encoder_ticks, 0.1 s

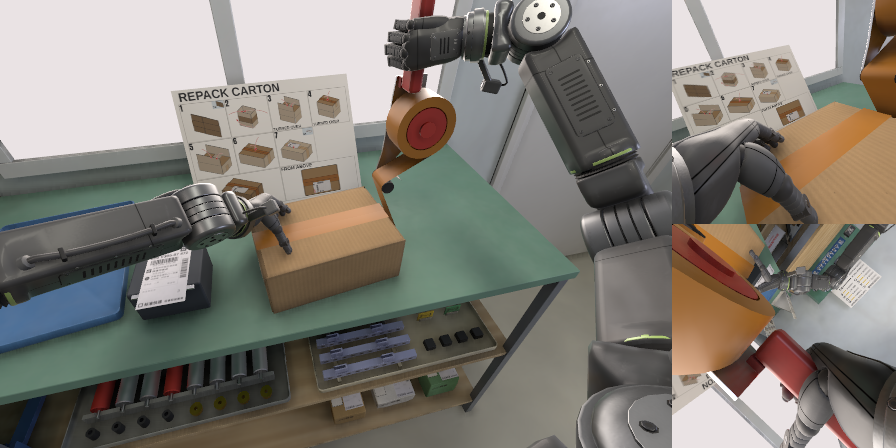R joints 63 62 -23 83 116 -62 -128, 607 -360 1210, 98 17 -11, -19 98 -12, 18, tips -14 -5 98, 16 25 74, 5 26 67, -7 23 66, -16 25 65. L joints 93 11 -104 84 59 -33 86, 573 -147 938, -6 -50 -86, -95 29 -11, 81, tips 14 11 102, 18 -88 105, 4 -90 106, -10 -90 102, -24 -88 86. Torso joints 667. Base. Head -26 41. Camera 127 -38 1345, 68 -32 -66, -43 -90 0
2762,2753,1789,2990,3367,1340,595,18,-14,-5,98,16,25,74,5,26,67,-7,23,66,-16,25,65,3108,2176,863,3002,2719,1672,3023,81,14,11,102,18,-88,105,4,-90,106,-10,-90,102,-24,-88,86,667,0,0,2048,1758,2519

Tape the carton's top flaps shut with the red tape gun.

2790,2743,1746,3035,3324,1366,646,16,-14,-3,98,16,25,74,4,26,62,-7,22,59,-14,23,59,3100,2171,858,2991,2733,1675,3017,72,10,6,103,18,-89,105,3,-90,106,-16,-79,104,-24,-88,86,667,0,0,2048,1758,2519
